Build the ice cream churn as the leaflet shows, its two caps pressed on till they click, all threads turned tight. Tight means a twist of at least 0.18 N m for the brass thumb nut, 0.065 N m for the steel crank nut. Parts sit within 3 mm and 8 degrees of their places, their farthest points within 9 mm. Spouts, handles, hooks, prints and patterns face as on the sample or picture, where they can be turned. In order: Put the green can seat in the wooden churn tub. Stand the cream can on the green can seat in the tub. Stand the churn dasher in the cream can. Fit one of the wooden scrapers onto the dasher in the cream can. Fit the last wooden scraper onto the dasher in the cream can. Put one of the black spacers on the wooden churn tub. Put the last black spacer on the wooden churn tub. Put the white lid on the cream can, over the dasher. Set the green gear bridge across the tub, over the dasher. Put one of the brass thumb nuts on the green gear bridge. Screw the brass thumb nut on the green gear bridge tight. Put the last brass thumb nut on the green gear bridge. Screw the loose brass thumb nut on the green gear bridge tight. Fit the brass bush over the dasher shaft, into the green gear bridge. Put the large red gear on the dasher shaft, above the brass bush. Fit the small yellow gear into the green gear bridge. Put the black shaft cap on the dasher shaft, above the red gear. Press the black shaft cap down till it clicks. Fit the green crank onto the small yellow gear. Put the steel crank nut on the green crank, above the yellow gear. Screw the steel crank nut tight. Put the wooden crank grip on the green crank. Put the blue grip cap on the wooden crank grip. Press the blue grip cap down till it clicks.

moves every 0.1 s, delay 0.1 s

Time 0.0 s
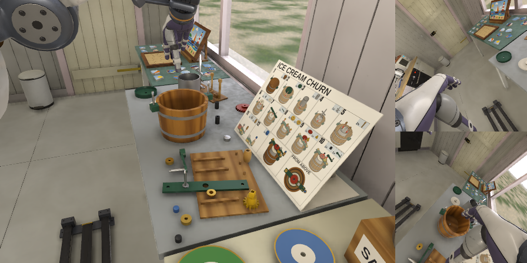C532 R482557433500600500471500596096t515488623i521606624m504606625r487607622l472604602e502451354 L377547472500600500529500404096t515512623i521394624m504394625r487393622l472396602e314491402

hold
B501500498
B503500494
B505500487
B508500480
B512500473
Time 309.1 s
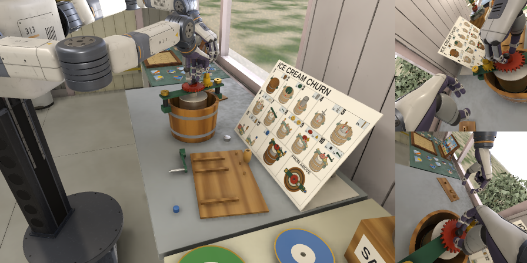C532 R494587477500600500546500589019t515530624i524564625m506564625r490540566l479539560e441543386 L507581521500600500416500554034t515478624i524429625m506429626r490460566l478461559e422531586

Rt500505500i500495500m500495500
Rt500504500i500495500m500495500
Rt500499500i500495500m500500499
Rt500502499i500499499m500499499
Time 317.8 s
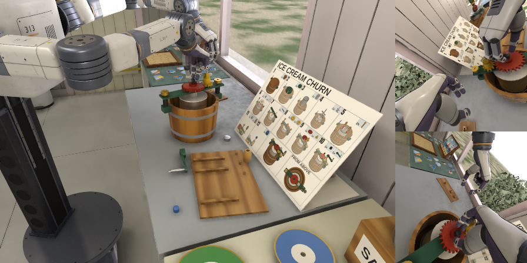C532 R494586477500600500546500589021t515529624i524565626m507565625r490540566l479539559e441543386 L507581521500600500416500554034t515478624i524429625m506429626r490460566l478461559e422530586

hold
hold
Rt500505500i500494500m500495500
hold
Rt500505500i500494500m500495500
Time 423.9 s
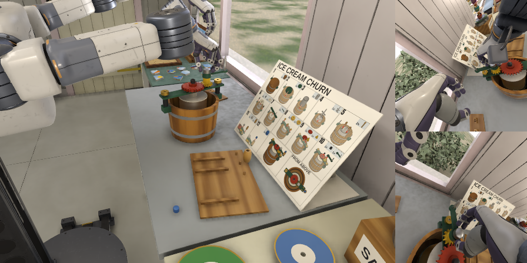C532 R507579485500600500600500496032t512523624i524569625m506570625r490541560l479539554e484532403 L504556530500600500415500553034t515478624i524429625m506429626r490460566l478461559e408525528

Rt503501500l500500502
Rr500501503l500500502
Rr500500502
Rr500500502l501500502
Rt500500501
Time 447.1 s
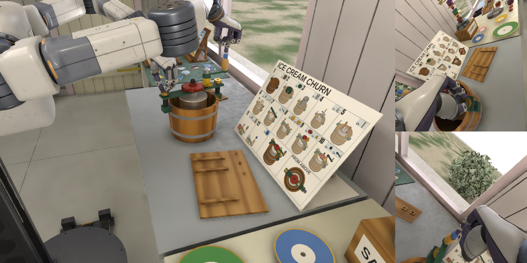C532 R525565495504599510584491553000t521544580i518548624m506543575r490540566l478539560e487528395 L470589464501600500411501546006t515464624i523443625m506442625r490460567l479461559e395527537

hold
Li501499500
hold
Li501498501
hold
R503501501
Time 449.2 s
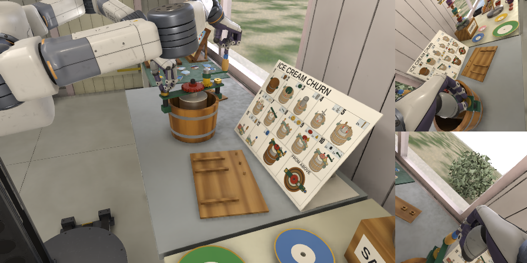C532 R525567495505599510584490553000t521544580i517547624m506543575r490540566l478539560e487529396 L470589464501600501411501545005t515462625i524442626m506442625r490460567l479461559e395527537

Ri500501500
Lt500501500
Lt500502500
R503512500i500501500
R503514500
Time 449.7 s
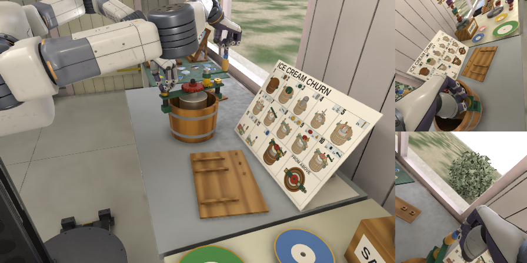C532 R525567495505599510584490553000t521544580i517547624m506543575r490540566l478539560e487529396 L470589463501600501411501546006t515463624i524443625m506442625r490460567l479461559e395527536

R503516500
R502517499i499501500 Li501497501
R502518499
hold
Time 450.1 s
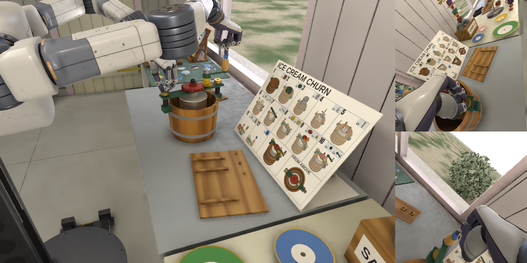C532 R526567495505599511584490553000t521544580i518546624m506543575r490540566l478539560e488529395 L470589463501600500411501546006t515463624i524443625m506442625r490460567l479461559e395527537

R502518499 Lt501502500
hold
Ri499502501
hold
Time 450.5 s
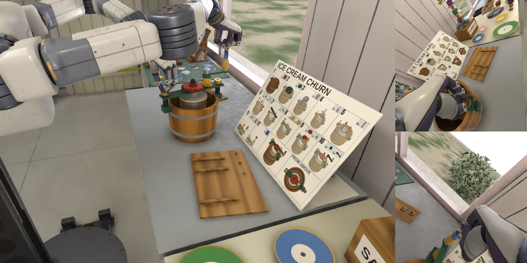C532 R526567495506599511584489553000t521544580i518546624m506543575r490540566l478539560e488530395 L470589463502600500411501546006t515464624i524443625m506442625r490460567l479461559e395527537

R501519499i499502501 Lt501498500i500501500m500501500r500500499
R501520499i499503501 Lt501492498i499503499m500503499r500500497l500500498
R502520499 Lt502487496i499506498m500505498l501500497
Lm500505498r500500497
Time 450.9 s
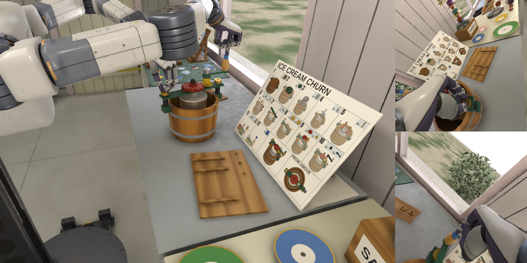C532 R525567495506599511584489553000t521544580i517550625m506543575r490540566l478539560e488530395 L470589463502600500411501546005t515463624i523443625m506444624r490460565l478461558e395527537

R503521499i500499499 Lt502490497i499505498m500502499r500500497l501499498
Lt502495498i500499500r500500497l501500498
Lt501506502i501494502m500495502r500500502l500501503
Ri500498499 Li501495502r500499504l500501503
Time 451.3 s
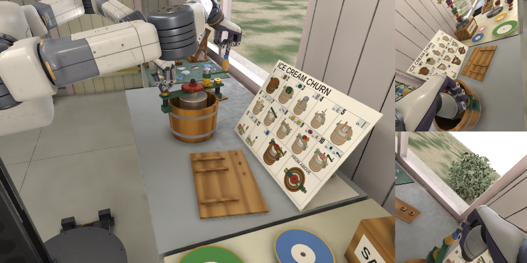C532 R526567495506599511584489553000t521544580i517551625m506543575r490540566l478539560e488530395 L469589464501600501411500546000t514459623i523447624m506447623r490460561l479460555e395527537

Ri500497499 Lt501507503i501495502
Lr500500502l500500502
Ri500496499 Lt502506502i501495502
hold
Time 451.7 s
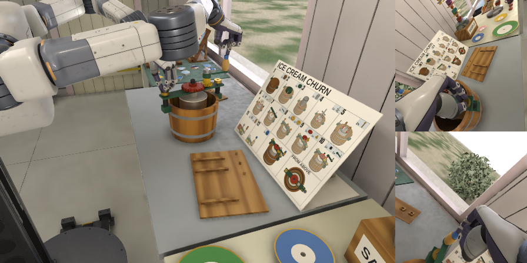C532 R526567495506599511584489553000t521544580i517550625m506543575r490540566l478539560e488530395 L470589463501600501411501546003t514462624i523444625m506443625r490460566l479461559e395527536

Lt502507501
Ri500496499 Li501495501
Lt502506501
Ri501495499 Lt500498500
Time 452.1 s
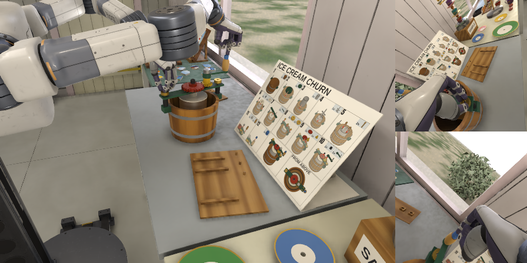C532 R526567495506599511584489553000t521544580i517550625m506543575r490540566l478539560e488530395 L470589463501600500411501546008t516467625i523445625m506443625r490460566l479461560e395527536

R501521500 Lt499496499i502494502
Ri501495498
Ri500497499 Lt499497499i502493502m501500501
R500518500 Lt499497500
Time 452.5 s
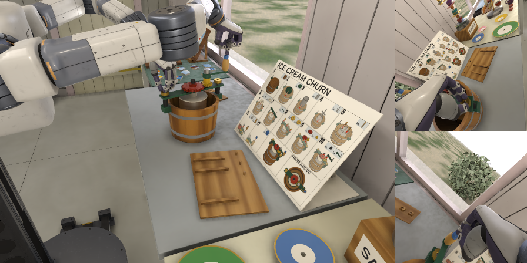C532 R526568495506599511584489553000t521544580i517548624m506543575r490540566l478539560e488530395 L470589463501600500411501546007t516465625i524445624m506443625r490460566l479461560e395527537

R499515500 Lt500499500i501493503
R499512500e499498500 Li501492503
R499509501e499498501
R500506501 Lm500499501
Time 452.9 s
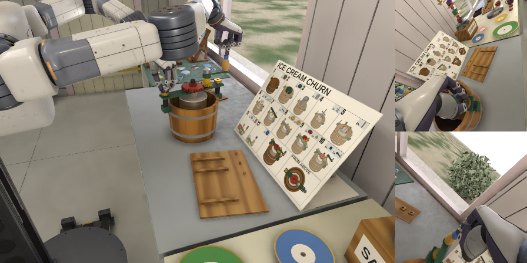C532 R526567495505599510584490553000t521544580i517549625m506543575r490540566l478539560e487529395 L470589463501600500411501546005t515464625i523445625m507444625r490460566l479461560e395527537

R500503502 Li502490503
R500499501 Lt500499500
R500494501i500497499 Lm500498501
R501493501 Li502489502
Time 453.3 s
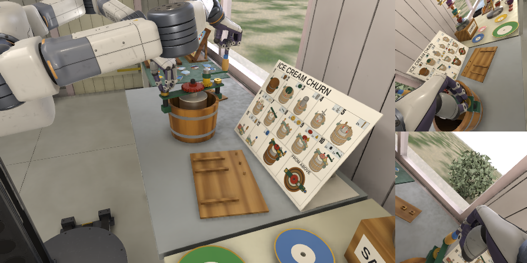C532 R525567495504599509584491553000t521544580i517547624m506543575r490540566l478539560e487528396 L470589463501600500411501546005t515464625i523445625m507444625r490460566l479461560e395527537

Ri500501500
Ri500502501 Li502488502m499498501
Lt500499499i502489503
Li502489503m499497501
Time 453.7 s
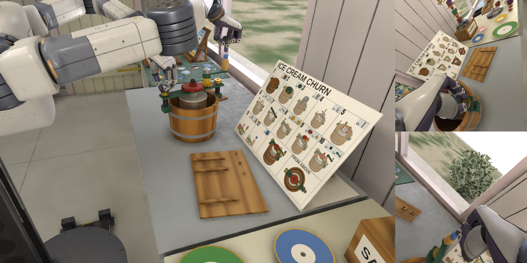C532 R525565495504599509584492553000t521544580i518547624m506543575r490540566l478539560e487527396 L470589463501600500411501546006t515464624i524443625m506443625r490460566l479461560e395527537

Lt500498499m500497501
Lm500497502
R502503501 Li502489503
Lm501498502
hold
Lt500499500i502489503
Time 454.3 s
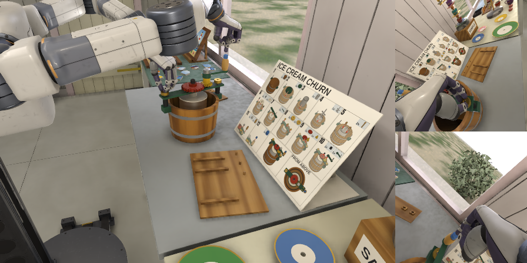C532 R525565495504599509584491553000t521544580i518547624m506543575r490540566l478539560e487527396 L470589463501600500411501546005t515463624i524443625m506443625r490460566l479461560e395527537

hold
Lm501497502
R502499500 L501508501
R503488498 L501503501i501489503
R503475494 L501497501t500508501i501481503m500489502
R504465483 L500488500t500515500i500475501m500480500
R503464474e504481477 L498477500i499494498m500479499e494486500
